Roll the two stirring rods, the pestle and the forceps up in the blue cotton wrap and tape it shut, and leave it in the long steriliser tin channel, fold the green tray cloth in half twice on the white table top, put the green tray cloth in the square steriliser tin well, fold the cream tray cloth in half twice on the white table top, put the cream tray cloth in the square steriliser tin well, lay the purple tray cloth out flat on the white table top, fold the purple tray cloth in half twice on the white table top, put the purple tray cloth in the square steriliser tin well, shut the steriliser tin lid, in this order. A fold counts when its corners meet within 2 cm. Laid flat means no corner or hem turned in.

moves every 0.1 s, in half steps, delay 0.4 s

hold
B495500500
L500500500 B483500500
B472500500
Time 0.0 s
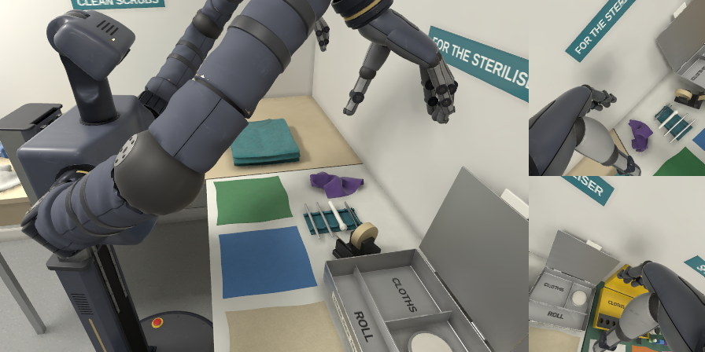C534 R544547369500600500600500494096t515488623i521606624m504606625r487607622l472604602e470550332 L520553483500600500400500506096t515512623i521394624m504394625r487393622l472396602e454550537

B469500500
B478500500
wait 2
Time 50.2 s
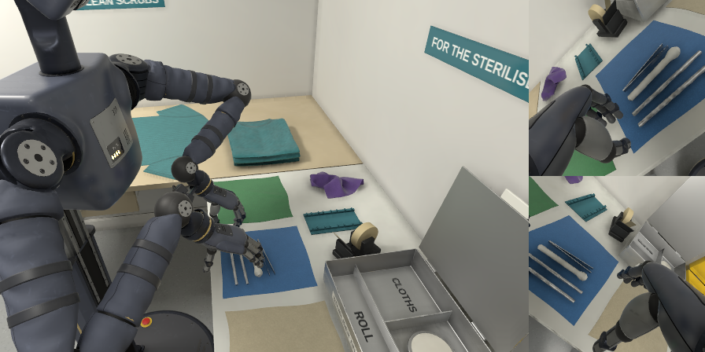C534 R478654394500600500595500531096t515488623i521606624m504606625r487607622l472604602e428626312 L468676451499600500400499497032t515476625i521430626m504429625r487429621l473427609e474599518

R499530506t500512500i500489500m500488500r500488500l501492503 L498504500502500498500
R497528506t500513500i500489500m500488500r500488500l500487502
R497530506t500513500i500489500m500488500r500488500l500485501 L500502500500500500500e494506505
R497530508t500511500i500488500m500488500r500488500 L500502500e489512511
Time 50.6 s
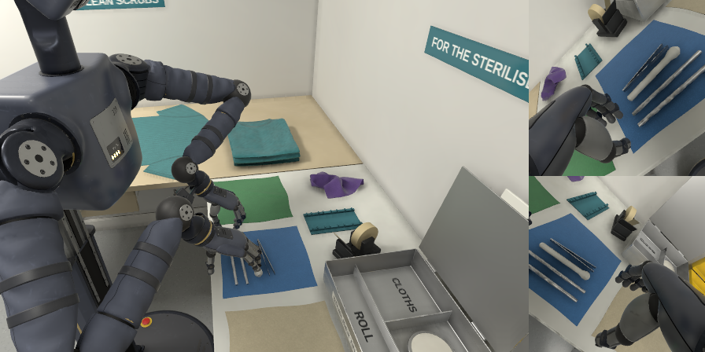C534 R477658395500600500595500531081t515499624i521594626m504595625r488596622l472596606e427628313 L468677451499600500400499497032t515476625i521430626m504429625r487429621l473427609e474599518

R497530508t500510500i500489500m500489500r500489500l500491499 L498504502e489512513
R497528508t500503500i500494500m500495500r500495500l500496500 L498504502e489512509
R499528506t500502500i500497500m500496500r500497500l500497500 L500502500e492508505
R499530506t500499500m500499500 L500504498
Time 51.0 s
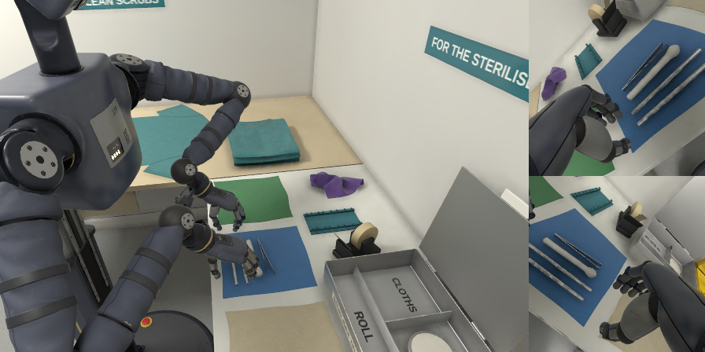C534 R477664396500600500595500531052t515513624i521580626m504581625r488581622l472581610e425630314 L468677451500600500400500497032t515476625i521430626m504429625r487429621l473427609e474600518

R499528506t500506499i500496499m500498499 L500506498
R498526504t500503500i500500499m500499500r500499500 L500506500
R498522502t500505499i500498499m500498499 L500508500
R498520502t500499500i500502500m500500501 L500510500
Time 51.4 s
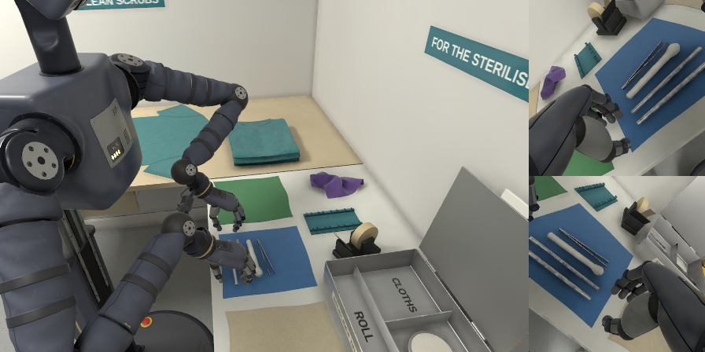C534 R477671398500600500595500531035t515521624i521570626m504571625r488572622l472573609e423632316 L468678451500600500400500496032t515476625i521430626m504429625r487429621l473427609e472603520

R500518502t500499500m500501500 L498510500
R500518500 L498510500
R500516500 L500512500
R500514500 L500512500
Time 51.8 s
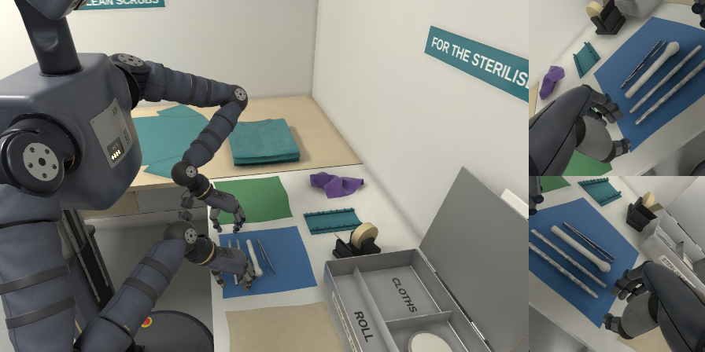C534 R476677399500600500595500531029t515525624i521569625m504569625r488570622l472573609e421634317 L468679451500600500400500496032t515476625i521430626m504429625r487429621l473427609e471604520

R500516500 L500510500
R498516500e502500500 L500510500
R498514500 L500510500
R500512500 L500510500
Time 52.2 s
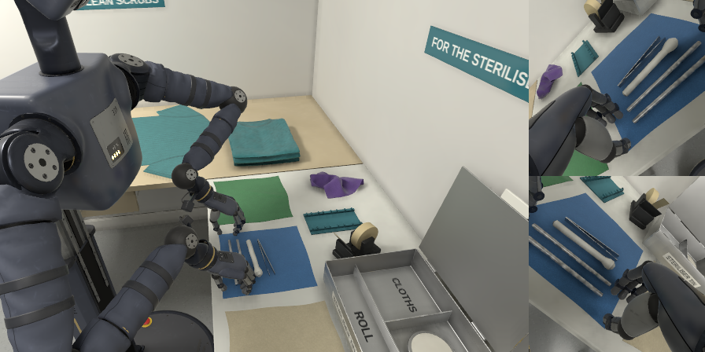C534 R476681399500600500595500531031t515524624i521570625m504570625r488570622l472573609e420635317 L468682451500600500400500497032t515476625i521430626m504429625r487429621l473427609e471605520

R500508500
Ri500501500r500498500l500497500
Rt501505499i500499500m500499500r500495500l500495500
Rt501509499i500497500m500498500r500496500
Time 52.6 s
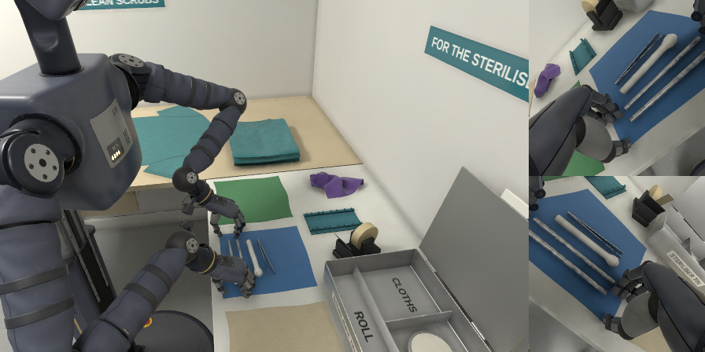C534 R476684399500600500595500531031t515524624i521570625m504570625r488570622l472573609e420635317 L468684451500600500400500497032t515476625i521430626m504429625r487429621l473427609e471606519

Rt501511498i500496499
Rm500498500r500499500 Lt501501500
Rt500502500i500498500m500498500r500498500l500498500
Rt500498501
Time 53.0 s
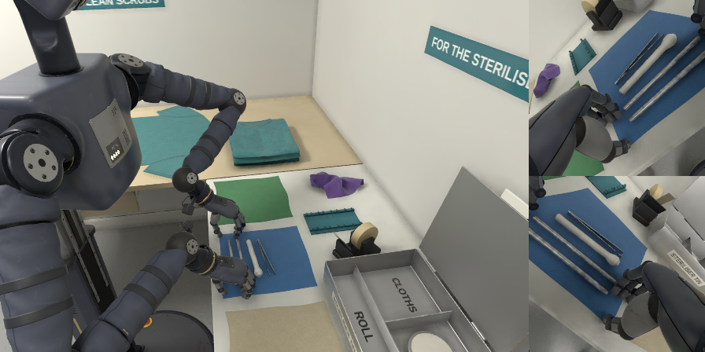C534 R476684399500600500595500531031t515524624i521570625m504570625r488568622l472570609e420635318 L468684451500600500400500497032t514476625i521430626m504429625r487429621l473427609e470606519

Rt499496501i500500501r500498500l500498500 Lt502500500
Rr500498500l500498500 Li500499500
Rt500497501r500498500l500498500
Rt500498501
Rt500499500 Lt501498500i500502500m500502500r501502500l500503500
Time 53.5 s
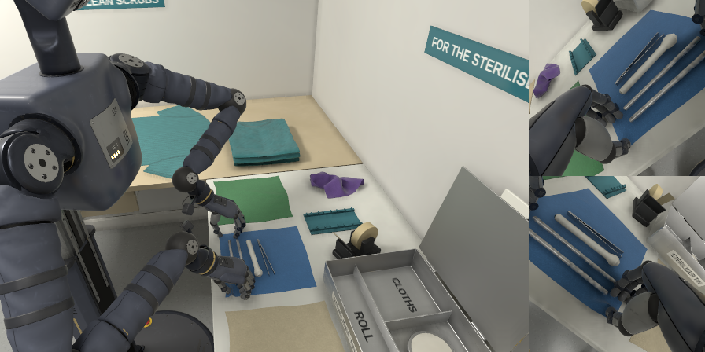C534 R476685400500600500595500531019t516532623i521566625m504567625r488564622l472566609e419635318 L468684451500600500400500497032t514477624i521430625m504429625r487429621l473427609e470606519

Rt501509498i500495499m500497500 Lt500495500i500505500m500505500r501504500l500505500
R502504500t502521493i500489497m500493498r500499500l500499500 L502504502r500504500
Rt503530487i499483495m500491497 L504504502t500495500i500505500m500505500r500504500l500505500
Rt503524489i499486495m500492497r500498500l500498500 L504504502t500495500i500505500m500505500r500504500l500505500
R502500500i499488496m500494498r500497500l500497500 L504504502t500495500i500505500m500505500r500504500
Rt503515493 L506504501t500495500i500505500m500505500r500504500l500504500
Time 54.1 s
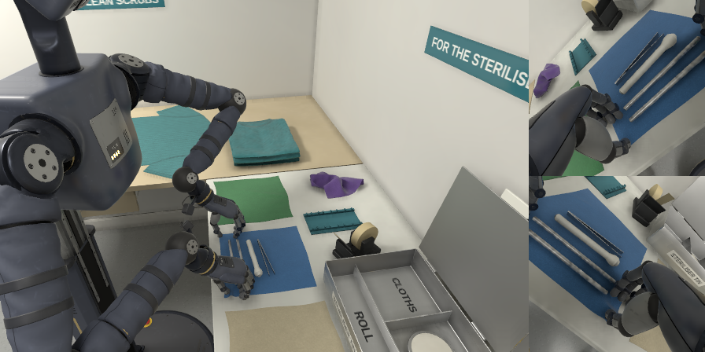C534 R476685400500600500595500531019t515532623i521565625m504566625r488562622l472564609e419635318 L468684451500600500400500497030t515476624i521431625m504431625r488431621l473429609e470606519

R504500502t503515492i500486495m500496499r500497500l500497500 Lt500495500i500506500m500505500r500504500l500504500
Rt503516492i500485495m500495500r500497500 L506504501t500494500i500506500m500505500r500504500l500504500e504496496
Rt503517491l501497500 Lt500493500i500506500m500505500r500504500l500504500e504496496
Ri499484494m501495499r500498500 L504506504t500493500i500506500m500505500r500504500l500504500
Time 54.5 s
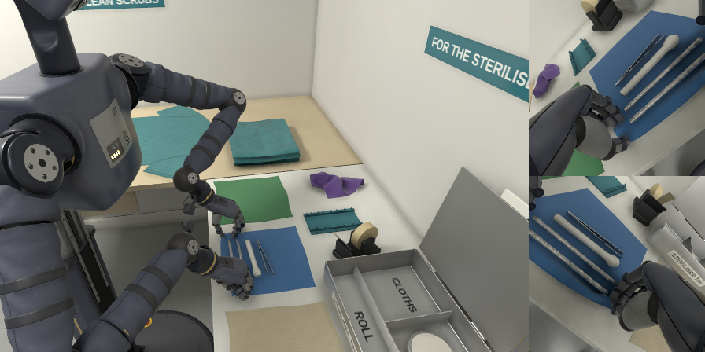C534 R476685399500600500595500531000t516548618i520559623m504557622r488560622l472562609e420635318 L469684451500600500400500497019t515471625i521437626m504438625r488436621l472435609e470606520

R502502502t503518491i499483494m501495498r500498500l500497500 L506506503t501492499i500507499m500505500r500504500l500504500
Rt503519490r500498500 Lt501491499i500507499m500505500r500504500l500504500
Rm500495498r500498500l500498500 L506506501t500491499i500506499m500505500r500504500l500504500
Rt502520490i498482493m500494498r500498500l500498500 Lt500492500m500505500r500504500l500504500
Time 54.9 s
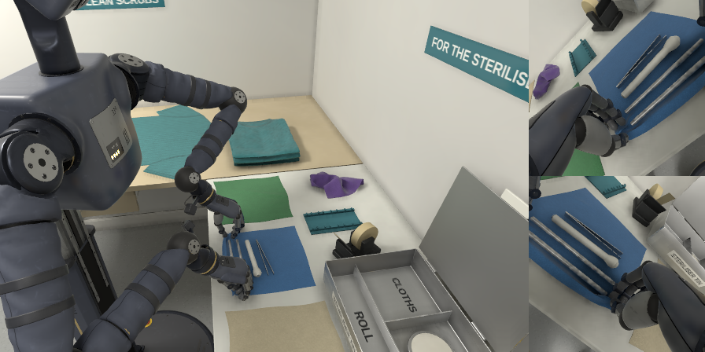C534 R477685400500600500595500531000t516548619i521559624m504555623r488557622l472559609e420635318 L469684450500600500400500497009t514467625i521443626m504444625r488441621l472440609e471605519

Lt500492499i500503499m500504500r500505500l500505500
Rt503521489r500498500 Lt501491498m500502499r500506500l501505500
Ri500481492m500494497l500499500 Lt502477492i498511496m500507497
Rm501493497 Lt504465485i497518492m501510495
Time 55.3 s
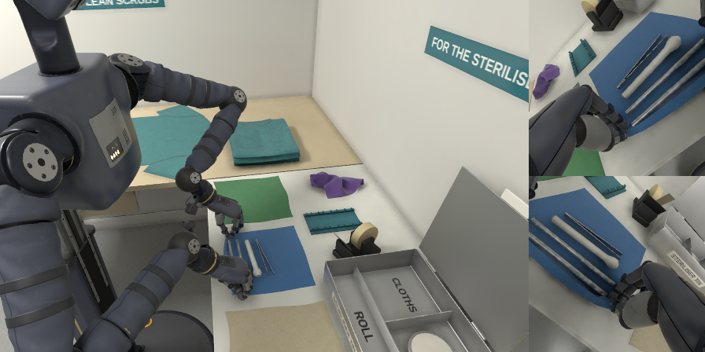C534 R477685400500600500595500531000t517548620i522558625m504554623r488554622l472556609e420635318 L470684451500600500400500497000t515462625i521450625m504449626r488446621l472445609e471605520

Ri500480492r500499500 Lt505461480i497521490m501511494
Rt503521488
L500504502
R502504498l500499500
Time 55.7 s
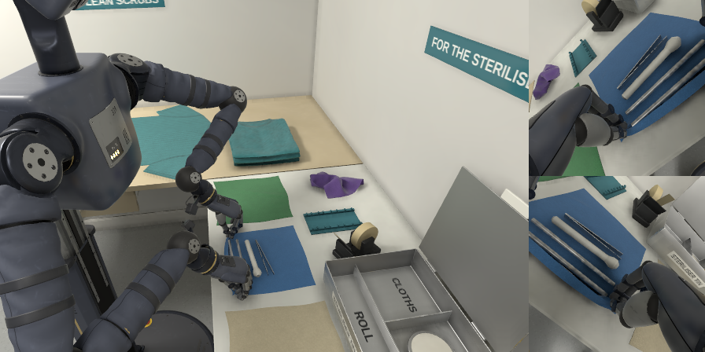C534 R477684400500600500595500531000t516549620i519559625m504554624r488552622l472554609e420635318 L470684451500600500400500497000t514458626i521451625m504452626r487452622l473451609e471605520

Rt504522488
hold
Rm500493497
hold
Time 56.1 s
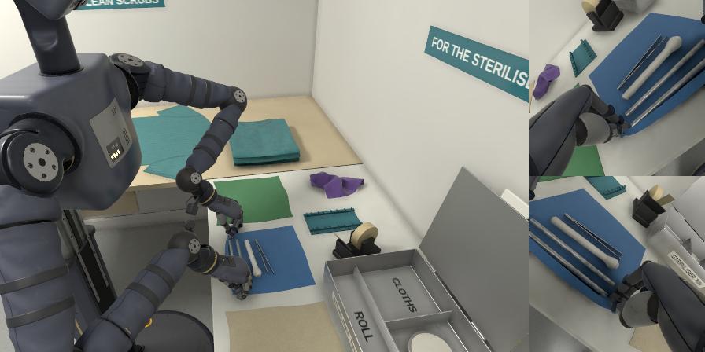C534 R477684400500600500595500531000t515549620i518558625m505553624r488551622l472554609e420635318 L470684451500600500400500497000t513453624i522451625m504454625r488453621l473451609e471605519

R504498498i502480492 L500498502
R506490497r500499500 L502490502
R508484501 L506484501
R510482503498500502500t502522488i497479491m501494497l500499500 L506482501500500502500
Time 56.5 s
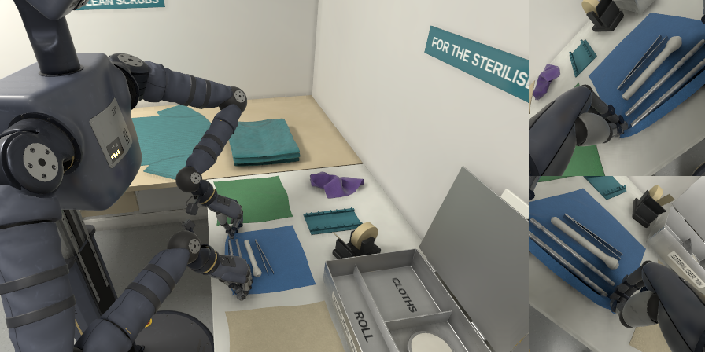C534 R477684400500600500595500531000t515549620i518558625m504553624r488551622l472553609e420635318 L470684451500600500400500497000t513453624i522451625m504454625r488453621l473451609e471605520

R510484503498500504500r500499500 L506486501500500504500
R510490501499500506500m500495498 L508490501499500506500
R510494501497500506500t501512493i493492496r500499500l501499500 L508494501499500506500
R510494503499500506500 L508494501501500506500t502502500i499501499m500498500r500498500l500499500
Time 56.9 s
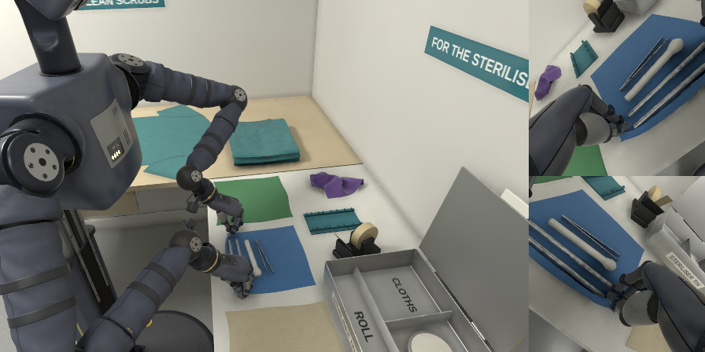C534 R478683400500600500595500531000t518551620i524558626m504551623r488551622l472553609e421635318 L471683451500600500400500497000t513453624i522451625m504454625r488453621l473451609e471604520

R510494503499500506500i496493497r500499500 L510494501501500508500t502504500i499498500m500496500r500496500l500496500
R510494501497500506500i498490495l500499500 L510494501499500508500e506480501
R510496501497500506500t505509494m501496498 L508496501499500506500t501497499i499504499m501499500
R510494501499500506500i499489495 L508494503501500506500t502484494i498511496m501502499
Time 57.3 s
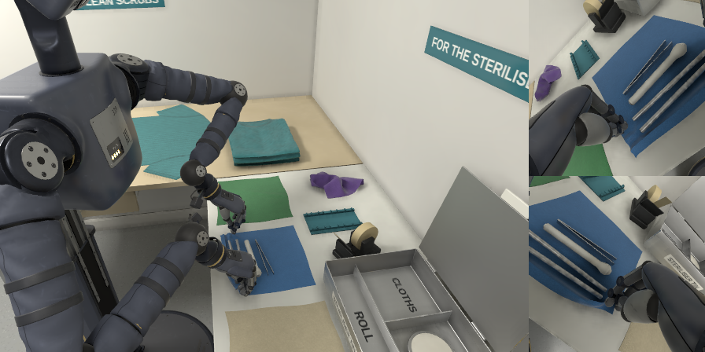C534 R480680400496600498595504531000t516562615i524546621m504548622r488550622l472552609e425634320 L472680451496600500400496497000t513453624i522451625m504454625r488453621l473451609e471601522

Rt507509495r500502500l500502500 Lt501491496i499507497m500501499
Rt506505497i501492497m502496498 Lt500500499i500502499m499499500
Rt504498502i501497497m501499499 Lm499499500
Rt502490506i501501499m500501500 Lt501499499i500503499
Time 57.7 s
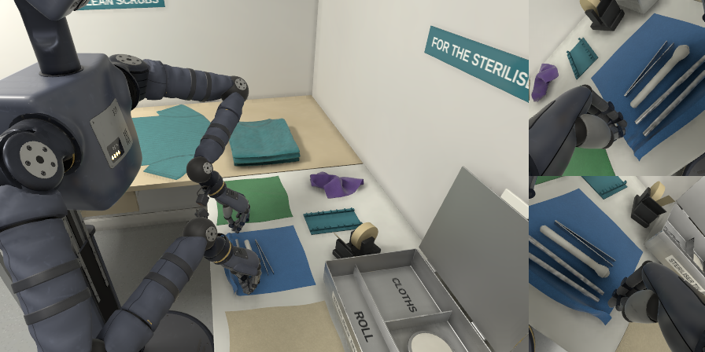C534 R482679401491600497595510531000t512562615i519547622m503549623r488549622l472551609e429634321 L474679451491600500400491497000t514456624i522448626m504451625r488449621l473448609e472597523

Rt500482510i501506501m500504502 L500500500
Rt499481510i501507502
Rt499481509i501506501 Lt500498499
Rm500503501
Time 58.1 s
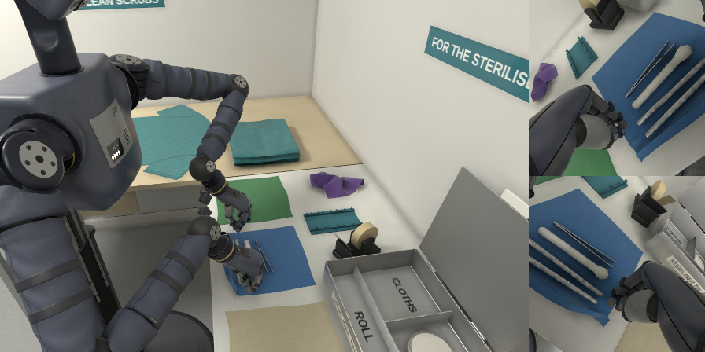C534 R483678401489599497594511531000t514562615i522547622m504549623r488551622l472553609e430634322 L475678452489599500401489497000t514456623i522448626m503451625r488449621l473447609e472596523

Rt498480507i502503501m499504501r500501500l500501500 L498500500t500500499i500501500m500498501r500499500l499498500
R496500498502500498500t498476507i503508502m499509501r500507500l499506500 L494500499500500498500t500509501i500493501m499490502r499491501l499492501
R492500499502500496500t498472507i502515503m499511501r500511500l500510500 L492500499500500496500t500519501i501484501m499482501r500487500l499487501
R490498499502500496500t497469506i502517502m499514501r500514500l500512500 L492500499500500496500t500522501i500481500m500481501r500484500l500485500
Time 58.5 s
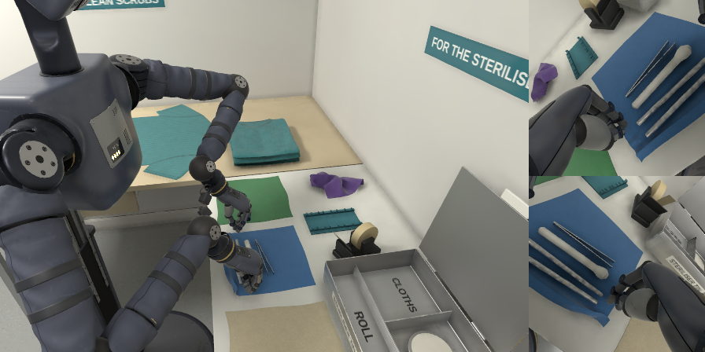C534 R483678401489599497594511531000t514562618i523551622m503550624r488551622l472553609e430634322 L475678452489599500401489497000t514456623i522448626m503451625r488449621l473447609e472596523

R492500499502500496500t497473505i501514502m500511501r500509500 L492502499500500496500i499484499m501487499r501490499l500490500
R494500497502500496500t499486501i499505501m501507501r500506500l500507500 L490502499500500496500t500508500i499493499m501493500r500491500l501491499
R492500497500500496500t501494500 L490502499500500496500l501494500
R492500499500500496500i498499500 L492502497502500496500t501500500
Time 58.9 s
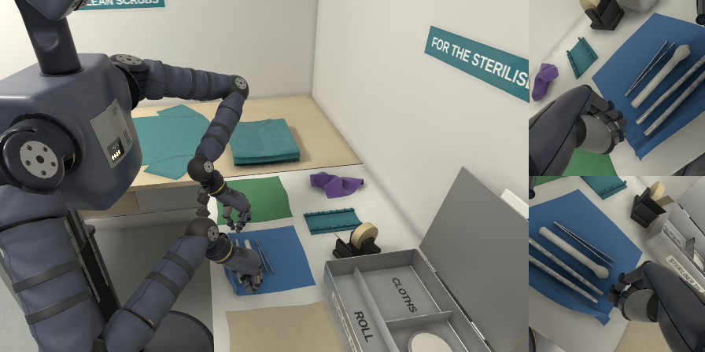C534 R482678401491600497595509531000t514554620i525555623m503555624r488557622l472558609e428634321 L474678452491600500400491497007t514464624i522442627m503442626r487442622l472440610e472597523

R492500499502500496500t502500500i498499500 L492502499502500496500i499501500m501500500
R492500499502500496500 L492500499500500496500
R492500499502500496500i499499500m500499500 L490500499500500496500
R492500499502500496500i499499500 L490502499500500496500
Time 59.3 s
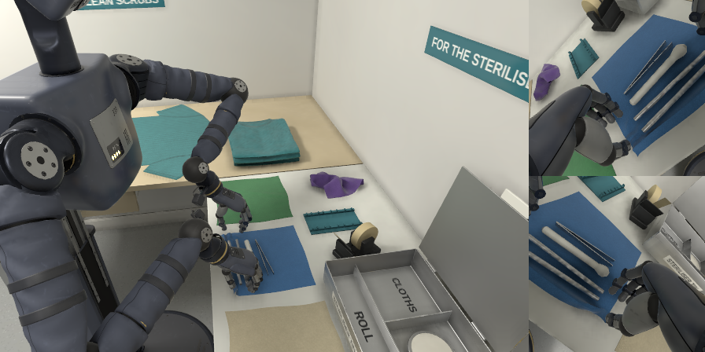C534 R481678400494600498595506531026t512526625i525568625m503567625r488567622l472568609e426634320 L472679451494600500400494497036t514479624i522427626m503428626r487429621l472427609e472599523

R492500499t501501500 L492502499500500496500
R494500497502500496500 L492502499500500496500
R496500498i499500501m501500500 L494502499
R496500500 L498500498500500498500
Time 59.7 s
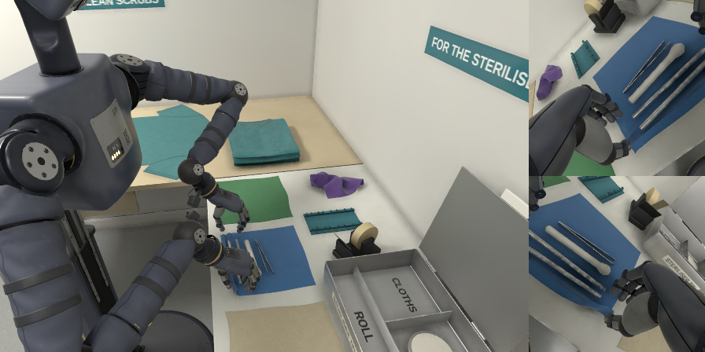C534 R479678400497600499595503531026t513526625i523567625m503567626r488567622l472569609e424634319 L470679451497600500400497497035t515479624i521428626m504428626r487428622l473426609e472601521

Rt501500499
Ri500499500
hold
hold
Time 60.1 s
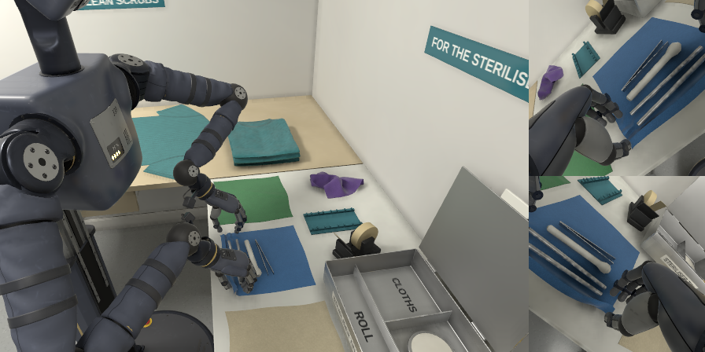C534 R478678399500600500595500531025t514527625i522567625m503566626r488567622l472569609e422634317 L469679451499600500400499497035t515479624i521428626m504428626r487428622l473426609e471603521

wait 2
R500508500 L500506500
R500516500 L500514500e501504494
R500520500 L498518500e501506492
R500520498 L498516500502500500500
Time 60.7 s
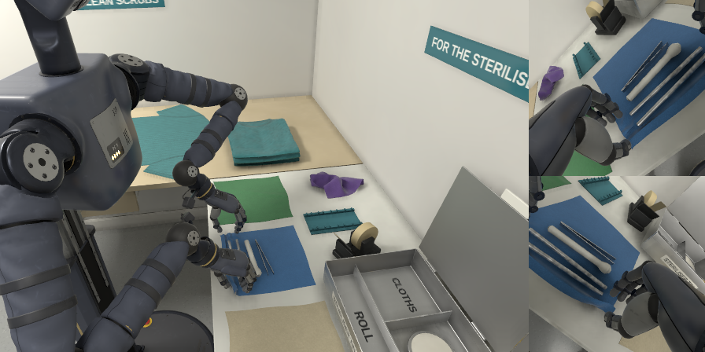C534 R477678400500600500595500531024t515527624i521566626m504566626r488567622l472569609e422634318 L469679451500600500400500497035t515479624i521428626m504428626r487428622l473426609e471603521

R500518500 L500516500
R500516500 L500514500
R500510500
hold
